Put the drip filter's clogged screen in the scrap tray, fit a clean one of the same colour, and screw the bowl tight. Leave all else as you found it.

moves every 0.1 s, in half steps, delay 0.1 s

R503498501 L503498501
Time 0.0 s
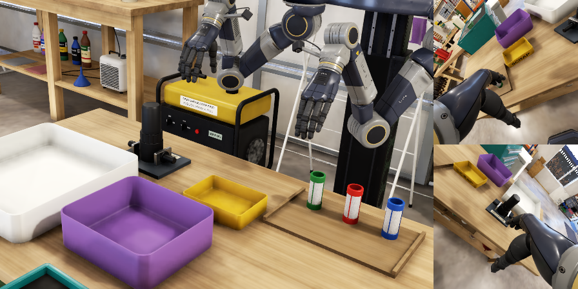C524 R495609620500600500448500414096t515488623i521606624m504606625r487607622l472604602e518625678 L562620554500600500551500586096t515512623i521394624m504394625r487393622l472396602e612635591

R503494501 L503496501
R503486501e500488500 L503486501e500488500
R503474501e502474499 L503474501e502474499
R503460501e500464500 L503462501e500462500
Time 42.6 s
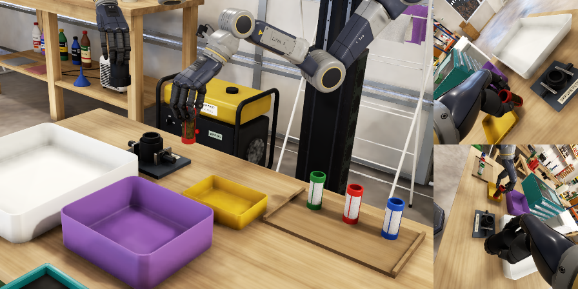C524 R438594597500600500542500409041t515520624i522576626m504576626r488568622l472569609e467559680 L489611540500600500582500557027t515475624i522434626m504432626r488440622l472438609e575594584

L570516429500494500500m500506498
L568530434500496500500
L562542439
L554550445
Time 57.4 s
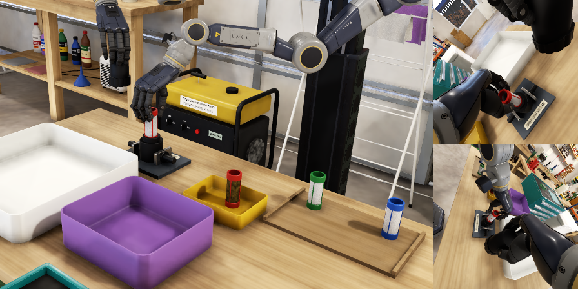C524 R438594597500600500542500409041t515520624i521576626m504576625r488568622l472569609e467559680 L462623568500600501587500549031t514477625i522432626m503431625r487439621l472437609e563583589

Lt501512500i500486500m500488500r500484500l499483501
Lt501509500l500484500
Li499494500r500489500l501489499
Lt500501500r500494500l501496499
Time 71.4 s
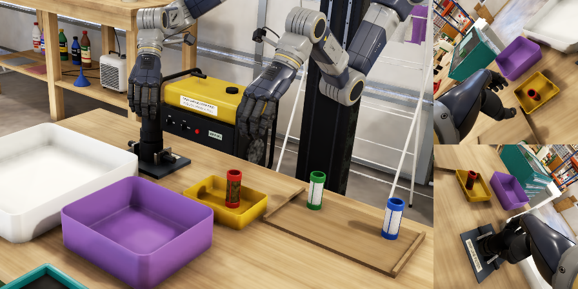C524 R463620568500600500487500401041t514520624i521577625m504577625r487571621l472573610e473579670 L525605509500600500570500571056t515489625i521417626m503418626r487417622l473416609e585599574

R502498499500600500500t505533489i499479495m500488497
R499498498501604502500
R499498498503606501500e515534415
R500498500503606501500
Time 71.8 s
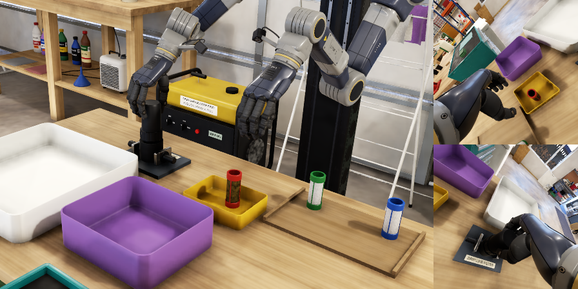C524 R463620568500600499423500437041t516520624i521577625m503576625r487571621l472573610e480590663 L525605509500600500570500571056t515489625i521417626m503418626r487417622l473416609e585599574

R498498501503606501500e503508396
R498498501501598502500
R500498500501578502500
R501498502503552501500
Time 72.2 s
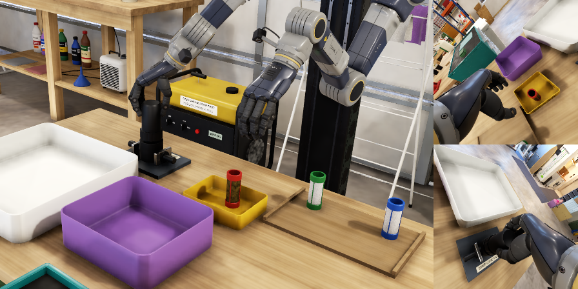C524 R463620567500600499400500506041t516520624i521577625m503576625r487571621l472573610e482593643 L525605509500600500570500572056t515489625i521417626m503418626r487417621l473416609e585599574

R501498502502526499500e497490470
R501498502502508499500t503532490i499480496
hold
hold
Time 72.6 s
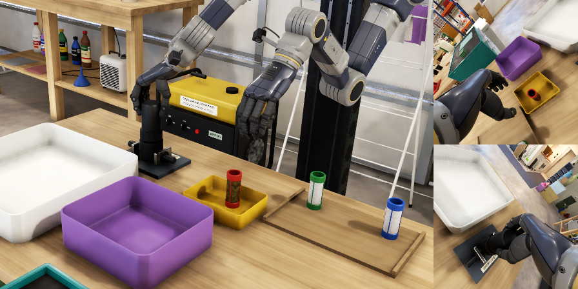C524 R463620567500600500403500523041t516520624i521577625m503576625r487571621l472573610e483592636 L525605509500600500570500571056t515489625i521417626m503418626r487417622l473416609e585599574

R501498502500498500500t501520495i499488498m501494499
R501498502500492500500t500503500i500498500m500499500
R501498502500480500500t500499500i500501500m500501500r500501500l500501500
R501498502500462500500t500498500i500503500m500503500r500503500l500503500
R502498504500432500500t500498500i500504500m500504500r500505500l500505500e491502564
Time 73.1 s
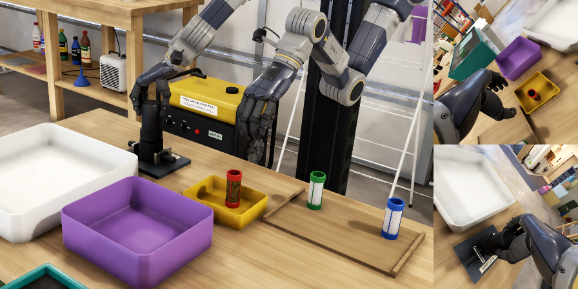C524 R462620567500600500401500516044t516518625i521578626m503577626r487571621l472573610e483592638 L525605509500600500570500571056t515489625i521417626m503418626r487417622l473416609e585599574

R504500503500406500500t499494500i500506500m500505500r500508500l500509500
R504500505500394500500t498494500i500502500m500502500r500507500e493492601
R504498505500392500500t498496500i500499500m501500500
R504498503499392498500t499500500e481464585
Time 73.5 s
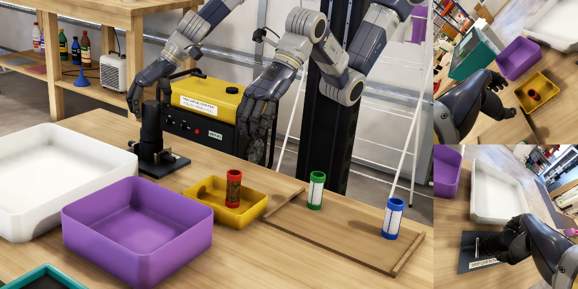C524 R462620568500600501411500454055t516512625i521583625m503582625r487579621l472582610e481592655 L525605509500600500570500571056t515489625i521417626m503418626r487417622l473416609e585599574

R505500502499394498500
R504500503497402499500t500502500
R501498502497406499500
R501496502499408498500
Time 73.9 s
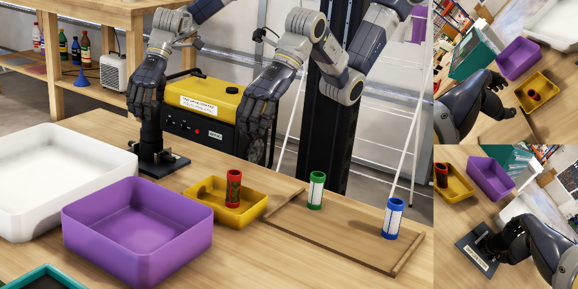C524 R463621568500600501471501404054t515512625i521581626m504581626r487581621l472583610e476583670 L525605509500600500570500571056t515489625i521417626m503418626r487417621l473416609e585599574

R501496502499410498500
R500496500497408499500
R502496499497402499500
R502498499499394498500
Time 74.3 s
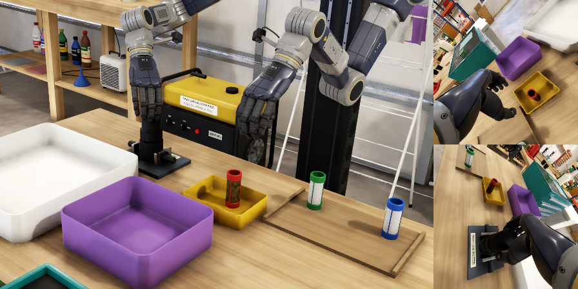C524 R462620569500600501539501408053t515512625i521581626m504581626r487581621l472583610e469575665 L525605509500600500570500571056t515489625i521417626m503418626r487417622l473416609e585599574

R502498499500392500500e469456399
R502498499500392500500
R500498500500392500500
R503498501500392500500e502452384
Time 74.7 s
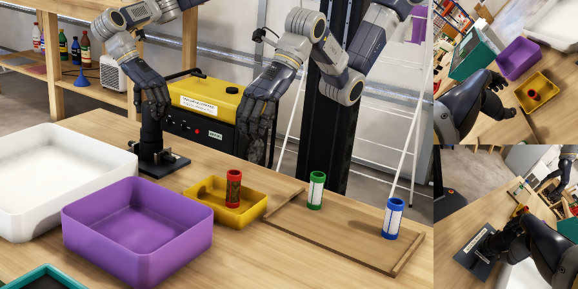C524 R462620568500600500594500465053t515512625i521581626m504581626r487581621l472583610e463567645 L525605509500600500570500572056t515489625i521417626m503418626r487417622l473416609e585599574

R503498501501390502500
R500498500499396503500
R500498500501418502500
R501498502501444502500
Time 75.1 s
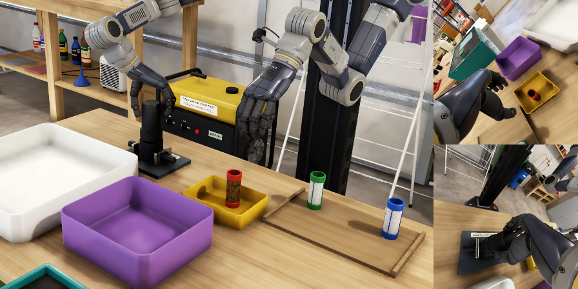C524 R462620568501600499590500544053t515512625i521581626m504581626r487581621l472583610e465558623 L525605509500600500570500572056t515489625i521417626m503418626r487417622l473416609e585599574

R502500504501470502500
R504500503
hold
hold
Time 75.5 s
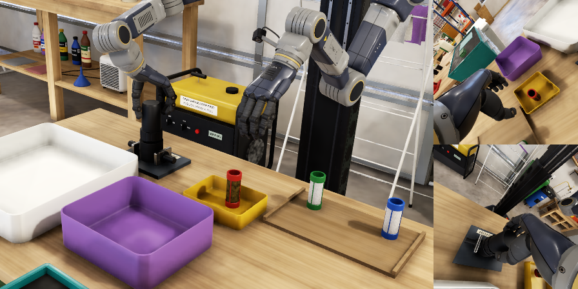C524 R462620568500600500575500566053t515512625i521581626m504581626r487581621l472583610e467557618 L525605509500600500570500571056t515489625i521417626m503418626r487417622l473416609e585599574

R503498501500502500500t500505500i500495500m500495500r500495500l500497499
R503498501500504500500t500512500i500488500m500488500r500489500l500490499
R503498501500508500500t500509499i500495500m500497500r500494500l500494500
R501498502500516500500t501520495i499490498m500496498r500497500l500497500
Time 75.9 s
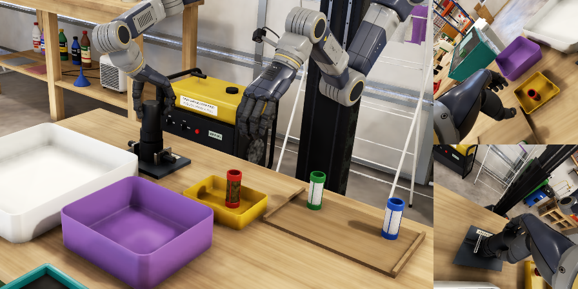C524 R462620568500600500576499565044t515517625i521576626m504576626r487574621l472576609e467557617 L525605509500600500570500571056t515489625i521417626m503418626r487417622l473416609e585599574

R501500502500534500500t503533490i499484496m500492497e494502516
R504500503500552500500t504534489i499481496m500490497
R504498505498576501500t505535489i499478495m500487497r500497500l500497500
R506498504498596501500e481530585
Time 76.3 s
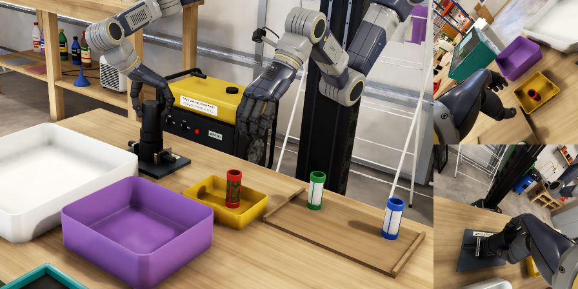C524 R462620568500600500596500529041t514520624i521577625m504577625r487572621l472575609e464560626 L525605509500600500570500571056t515489625i521417626m503418626r487417621l473416609e585599574

R506498504500604500500
R505500502500604500500m501487497
R505500502500604500500e508542605
R505500502500606500500
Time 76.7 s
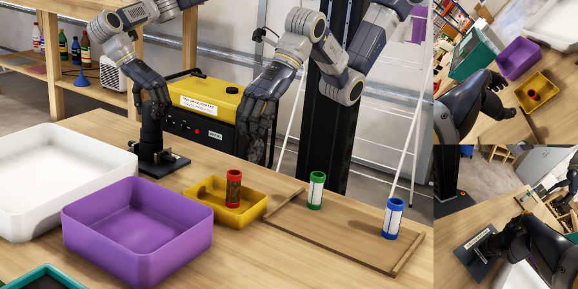C524 R462621568500600500592500461041t515520624i521577625m503576625r487570621l472572609e463566643 L525605509500600500570500571056t515489625i521417626m503418626r487417622l473416609e585599574

R505500502500606500500e525536594
R504500500500604500500
R504500500498600501500t504533489i500479495m501488497e535536563
R504500500501596502500e540546541
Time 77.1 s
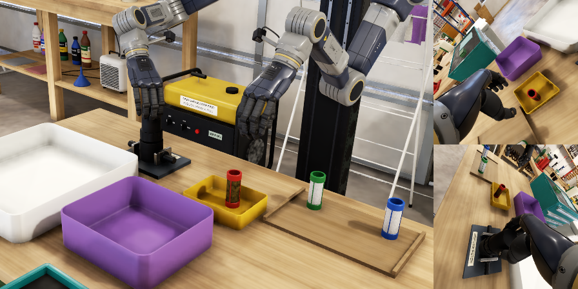C524 R463621568501600500537500407041t515520624i521577625m504576625r487570621l472572609e468574664 L525605509500600500570500571056t515489625i521417626m503418626r487417622l473416609e585599574

R504500500501594502500
R504500498500592500500
R504500498500594500500
R504500498502600499500t504532490
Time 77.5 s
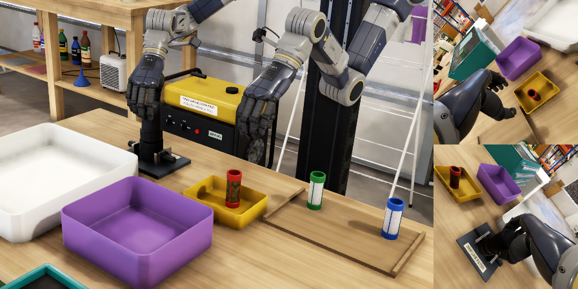C524 R463621568500600500467500405041t515520624i522576625m504576626r487570621l472572609e476583670 L525605509500600500570500571056t515489625i521417626m503418626r487417622l473416609e585599574

R501500497503606501500
R501500497503606501500i498480496
R500500500501606502500t504531491m500489497e507516403
R500500500503606501500i498481496
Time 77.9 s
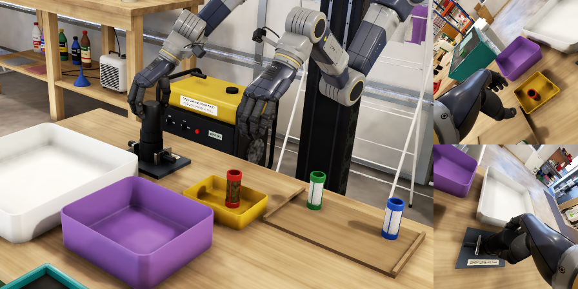C524 R463621568501600499410500457041t515520624i522576626m504576625r487570621l472572609e483593657 L525605509500600500570500571056t515489625i521417626m503418626r487417622l473416609e585599574

R500498500503594501500
R500498500503572501500e501490424
R501498502503546501500
R501498502502520499500t504530491i500482496
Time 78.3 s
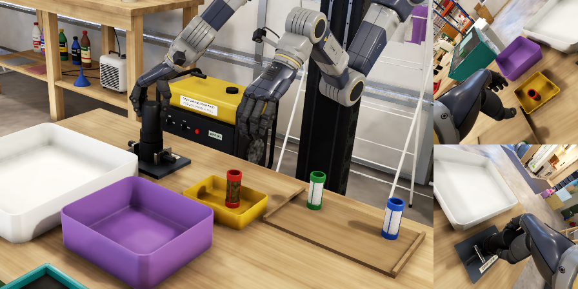C524 R463621567500600499402500517041t515519624i520576626m504576625r487570621l472572609e484594639 L525605509500600500570500572056t515489625i521417626m503418626r487417622l473416609e585599574

R501498502502506499500
hold
hold
R501498502502498499500t501516497i499491499m500495499
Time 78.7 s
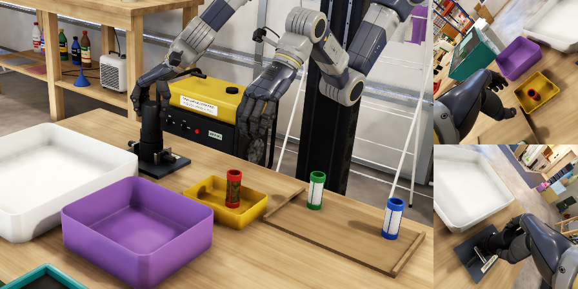C524 R463621567500600499403500523041t515519624i521576626m504576625r487570621l472572609e484593636 L525605509500600500570500571056t515489625i521417626m503418626r487417622l473416609e585599574

R501498502502492499500t499500500i499500500m500499500
R501498502500480500500t500499500i500502500m500502500r500502500l500502500
R504500503500462500500t500498500i501503500m500503500r500503500l500503500
R504500503502432499500t500498500i501504500m500504500r500505500l500505500e493502563
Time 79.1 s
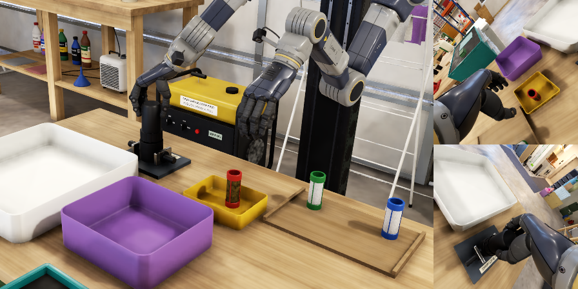C524 R462621567500600499401500512046t516516625i521578626m503577626r487571621l472573609e484593638 L525605509500600500570500571056t515489625i521417626m503418626r487417621l473416609e585599574

R504500503500406500500t500493500i500505500m500506500r500509500l500510500
R504498505500394500500t500495500i500502500m500503500r500508500e492492599
R506498504500390500500t500498500m501500500
R504498503500390500500i500499500l501501500e480464583
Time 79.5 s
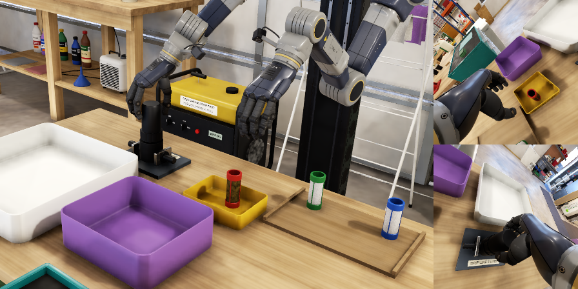C524 R463621568500600501417500444056t515511625i521582626m503582626r487580621l472583609e483593655 L525605509500600500570500571056t515489625i521417626m503418626r487417622l473416609e585599574

R504500503499392498500t500501500
R502500504499398498500
R499498503499404498500i500499500
R499498503499406498500
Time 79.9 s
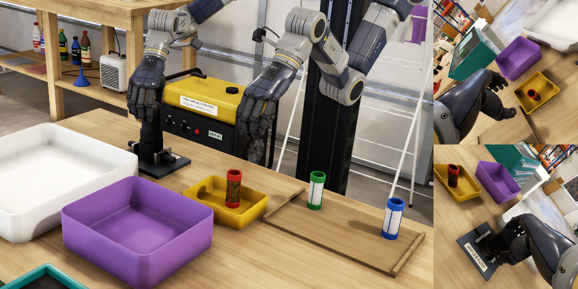C524 R463621568500600501491501400054t515512625i521581626m504581626r487581621l473584609e474581670 L525605509500600500570500571056t515489625i521417626m503418626r487417622l473416609e585599574

R500496500497406499500
R502496499497404499500
R502496499499398498500
R501498502499392498500e466460410
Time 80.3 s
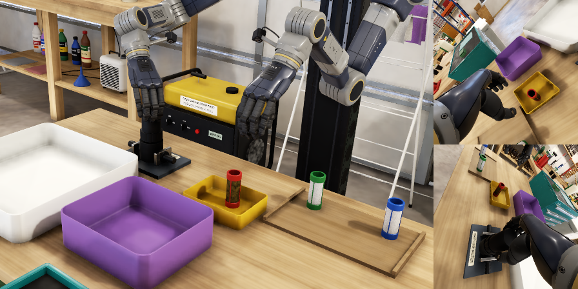C524 R462621569500600501552501415053t515512625i521581626m504581626r487581621l473584609e469576664 L525605509500600500570500571056t515489625i521417626m503418626r487417622l473416609e585599574

R500498500500392500500
R502496499498392501500
R502496499500392500500e493452384
R502498499500392500500
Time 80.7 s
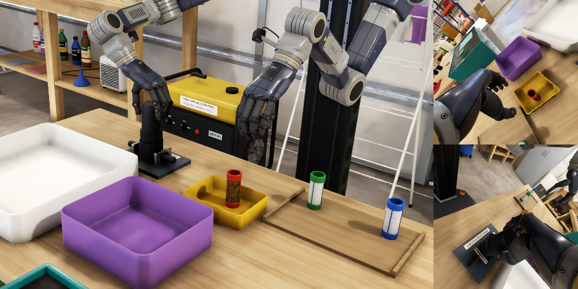C524 R462621568500600500598499480053t515512625i521581626m504581626r487581621l473584609e464567643 L525605509500600500570500572056t515489625i521417626m503418626r487417622l473416609e585599574

R502498499501392502500
R501498502501402502500e521466410
R501498502501424502500
R501498502501452502500
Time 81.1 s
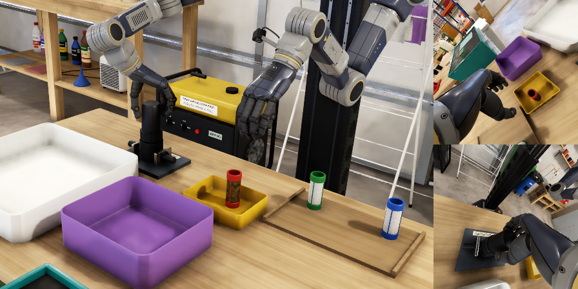C524 R462621568501600500585499553053t515512625i521581626m504581626r487581621l473584609e466558622 L525605509500600500570500572056t515489625i521417626m503418626r487417622l473416609e585599574

R501500502501478502500
hold
hold
hold
R505498502500502500500t500507500i500492500m500492500r500492500l500493500
